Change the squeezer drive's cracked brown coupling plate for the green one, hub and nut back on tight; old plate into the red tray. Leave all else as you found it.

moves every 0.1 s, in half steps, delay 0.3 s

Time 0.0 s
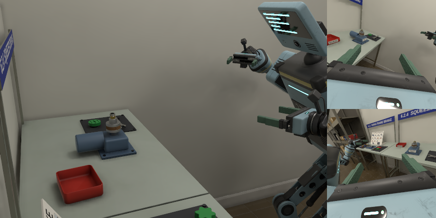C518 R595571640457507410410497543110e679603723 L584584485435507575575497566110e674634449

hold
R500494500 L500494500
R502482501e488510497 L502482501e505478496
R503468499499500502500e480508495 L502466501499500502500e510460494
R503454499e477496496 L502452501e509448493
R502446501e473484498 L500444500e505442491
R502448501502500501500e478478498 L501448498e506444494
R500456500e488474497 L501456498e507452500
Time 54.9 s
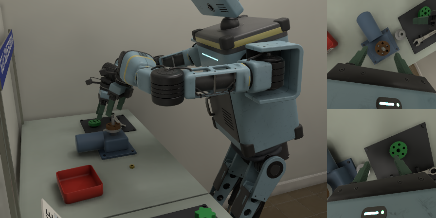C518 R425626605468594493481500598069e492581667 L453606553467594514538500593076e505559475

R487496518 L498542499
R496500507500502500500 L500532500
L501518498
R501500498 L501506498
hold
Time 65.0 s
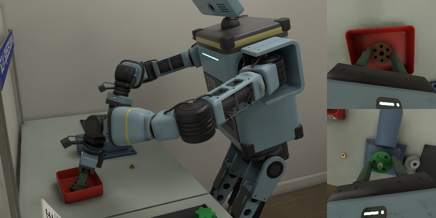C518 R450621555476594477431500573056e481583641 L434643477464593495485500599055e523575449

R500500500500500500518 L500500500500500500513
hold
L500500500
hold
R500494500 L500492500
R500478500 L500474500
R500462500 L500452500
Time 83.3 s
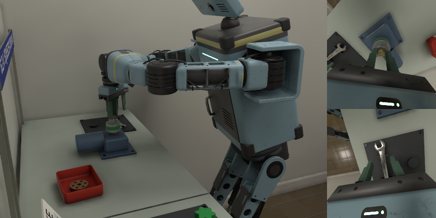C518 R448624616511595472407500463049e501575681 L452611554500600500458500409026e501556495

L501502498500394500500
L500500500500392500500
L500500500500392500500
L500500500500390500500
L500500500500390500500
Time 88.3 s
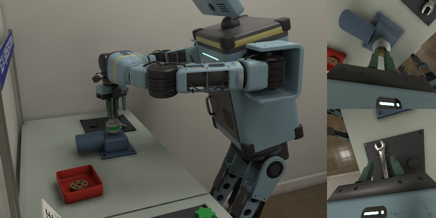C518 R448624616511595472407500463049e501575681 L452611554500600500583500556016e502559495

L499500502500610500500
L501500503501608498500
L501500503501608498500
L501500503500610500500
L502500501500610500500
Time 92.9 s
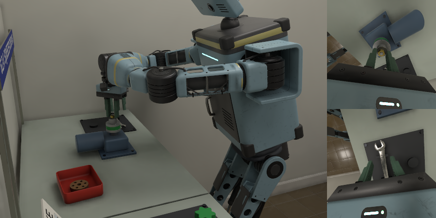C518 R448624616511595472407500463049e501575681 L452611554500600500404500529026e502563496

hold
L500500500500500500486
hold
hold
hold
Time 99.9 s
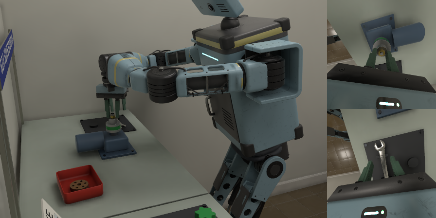C518 R448624616511595472407500463049e501575681 L452611555500600500400500502026e502563496

hold
hold
L500500500500502500486
hold
hold
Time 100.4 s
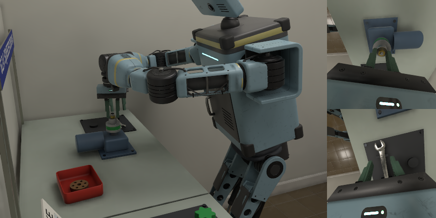C518 R448624616511595472407500463049e501575681 L452611554500600500400500491026e502563496

L500500500
L500500500500524500500
L500500500500566500495
L500500500500596500500
L500500500500608500500
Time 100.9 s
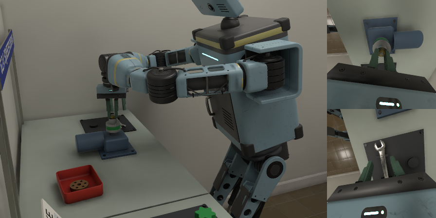C518 R448624616511595472407500463049e501575681 L452611554500600500400500494017e502563496

L500500500500608500500
L500500500500610500500
L500500500500610500500
L500500500500610500500
L500500500500610500500
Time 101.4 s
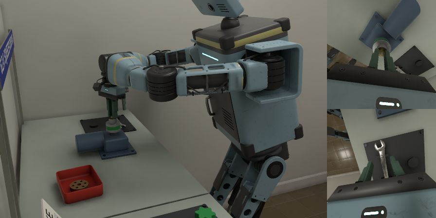C518 R448624616511595472407500463049e501575681 L452611554500600500433500574016e502561495

L500500500500610500500
L500500500500608500500
L500500500500608500500
L500500500500610500500
L500500500500610500500
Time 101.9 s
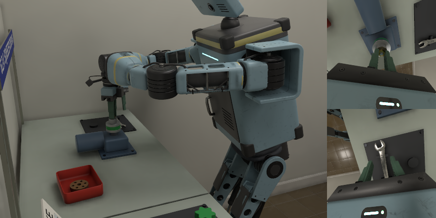C518 R448624616511595472407500463049e501575681 L452611554500600500527500596016e502560495

L500500500500610500500
L500500500500608500500
L500500500500608500500
L500500500500608500500
L500500500500610500500
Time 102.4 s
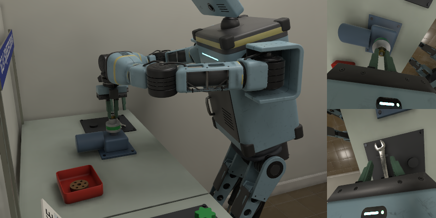C518 R448624616511595472407500463049e501575681 L452611554500600500596500528016e501558495

L500500500500610500500
L500500500500610500500
L500500500500610500500
L500500500500610500500
L500500500500610500500
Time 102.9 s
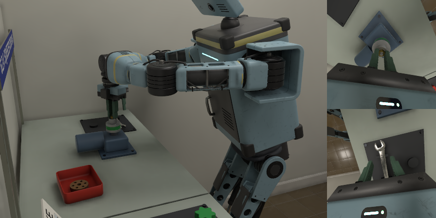C518 R448624616511595472407500463049e501575681 L452611554500600500575500434016e501557495

L500500500500608500500
L500500500500608500500
L500500500500586500500
L500500500500544500500
hold
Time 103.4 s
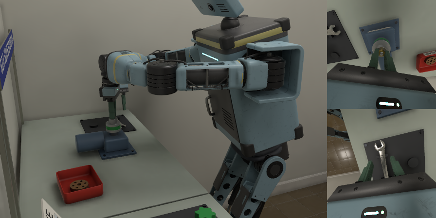C518 R448624616511595472407500463049e501575681 L452612554500600500485500401016e501557495

hold
L500500500500500500510
hold
hold
hold
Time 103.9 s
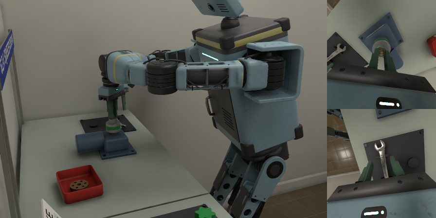C518 R448624616511595472407500463049e501575681 L452612554500600500457500410017e501556495

L500500500500492500500
L500500500500454500500
L500500500500414500500
L500500500500396500500
L500500500500392500500
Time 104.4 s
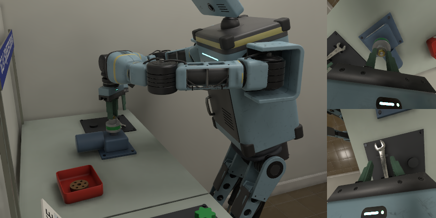C518 R448624616511595472407500463049e501575681 L452612554500600500462500407026e501556495

L500500500500390500500
L502500501500390500500e500512500
L502500501500390500500
L500502500500392500500
L498498499502392501500
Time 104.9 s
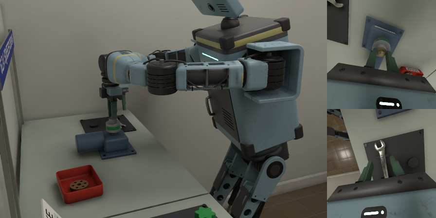C518 R448624616511595472407500463049e501575681 L452611554500600500555500416026e501557495

L500500500502392501500
L500500500500390500500
L500500500500390500500
L500500500500392500500
L500500500500392500500
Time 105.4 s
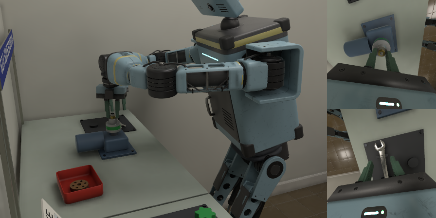C518 R448624616511595472407500463049e501575681 L452612554500600500600500501026e501559495

L500500500500392500500
L500500500500390500500
L500500500500390500500
L500500500500392500500
L500500500500392500500
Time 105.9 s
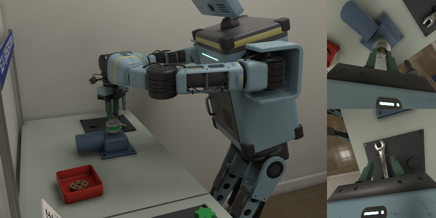C518 R448624616511595472407500463049e501575681 L452611554500600500552500585026e501560495

L500500500500392500500
L500500500500390500500
L500500500501390498500
L500500500501390498500
L500500500500392500500
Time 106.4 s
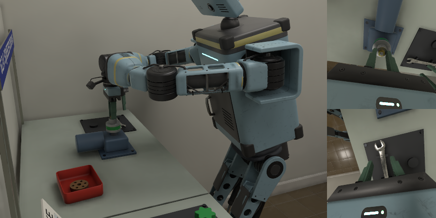C518 R448624616511595472407500463049e501575681 L452611554500600500456500590026e502561495

L500502500498392499500e501514505
L500500500498398499500
L500500500500436500500
L500500500500476500500
L500502500500496500500
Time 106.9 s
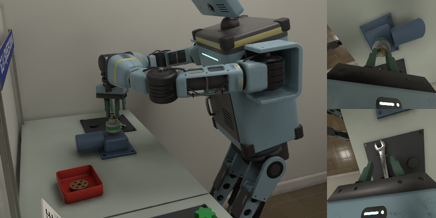C518 R448624616511595472407500463049e501575681 L452612554501600500401501512026e502563496

hold
hold
L500500500500500500474
hold
hold
hold
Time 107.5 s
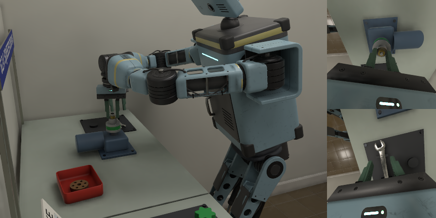C518 R448624616511595472407500463049e501575681 L452612555500600500400500492026e502564496

L500500500500508500500
L500500500500542500500
L500500500500578500500
L500500500500596500500
L500500500500600500500
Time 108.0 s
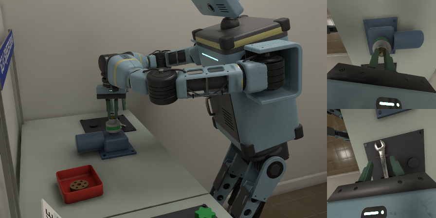C518 R448624616511595472407500463049e501575681 L452612555500600500400500494016e502564496

L500500500500602500500
L500500500500602500500
L500500500500602500500
L500500500500602500500
L500500500500600500500
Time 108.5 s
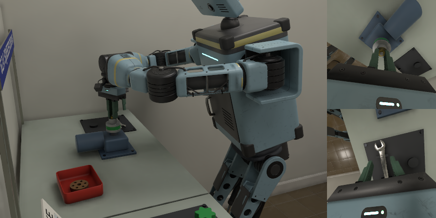C518 R448624616511595472407500463049e501575681 L452612555500600500428500570016e502562496

L500500500500600500500
L500500500500600500500
L499500502500602500500
L499500502500602500500
L499500502500602500500
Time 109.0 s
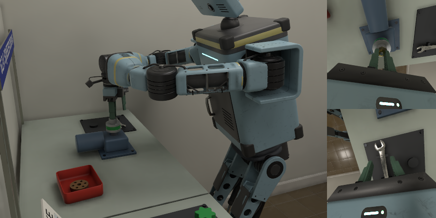C518 R448624616511595472407500463049e501575681 L452612554500600500513500599016e502560495

L499500502500602500500
L499500502500600500500
L499500502500600500500
L499500502500602500500
L499500502500602500500
